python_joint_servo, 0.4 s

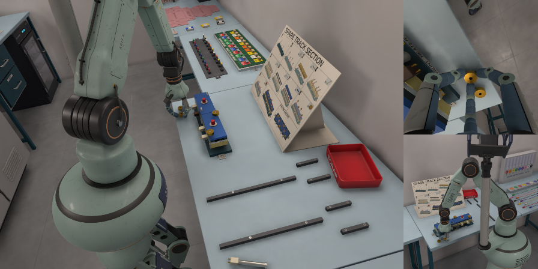R joints -58 33 122 -12 22 -51, 204 351 18, 0 0 -100, -51 86 0, 26, tips 0 -21 146, 18 10 146, -18 10 146. Torso joints 308. Base. Camera 179 -620 677, 7 77 -63, 97 -20 -13
arm.servo_j([-1.013, 0.579, 2.137, -0.209, 0.384, -0.896])
arm.gripper.move(0.026)
arm.move_thumb(0.000, -0.021, 0.146)
arm.move_index(0.018, 0.010, 0.146)
arm.move_middle(-0.018, 0.010, 0.146)
torso.move(0.308)
base.move(0.000, 0.000, 0.000)

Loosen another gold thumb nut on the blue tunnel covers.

arm.servo_j([-1.013, 0.574, 2.138, -0.208, 0.388, -0.897])
arm.gripper.move(0.031)
arm.move_thumb(0.000, -0.024, 0.146)
arm.move_index(0.019, 0.012, 0.146)
arm.move_middle(-0.020, 0.011, 0.146)
